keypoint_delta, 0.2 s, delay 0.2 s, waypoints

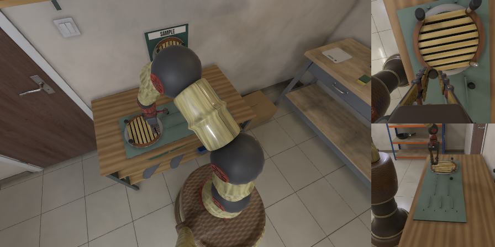R -184 833 458, -1 100 1, -24 -1 97, 27. Camera 938, 0 86 51, 100 0 0

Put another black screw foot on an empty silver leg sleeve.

R496505497501500505499500493
